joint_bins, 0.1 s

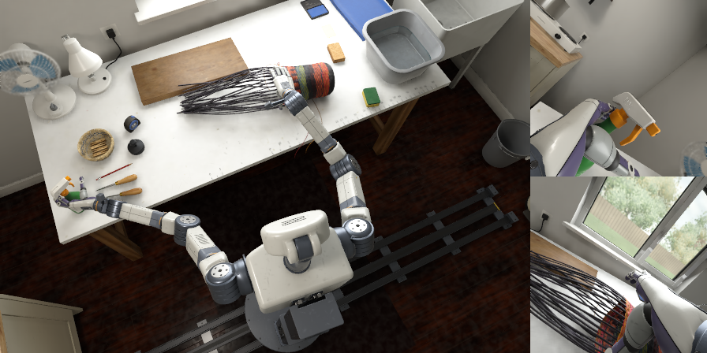R joints 60 21 -33 74 18 -61 32, 799 -201 237, 43 5 -90, 90 -7 42, 96, tips 15 -36 106, 21 130 107, 4 130 108, -13 131 104, -31 125 83. L joints 52 12 69 47 -25 8 68, 672 734 155, 93 36 0, 36 -93 -5, 96, tips 15 12 123, 21 -106 124, 4 -106 125, -12 -107 122, -28 -105 102. Torso joints 757. Base. Camera -127 154 1580, 38 -12 -92, -32 -95 0

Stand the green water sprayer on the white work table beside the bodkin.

128 128 128 128 128 128 128 255 128 128 128 128 128 128 128 128 128 128 128 128 128 128 128 125 126 125 135 129 125 130 255 128 128 128 128 128 128 128 128 128 128 128 128 128 128 128 128 128 128 128
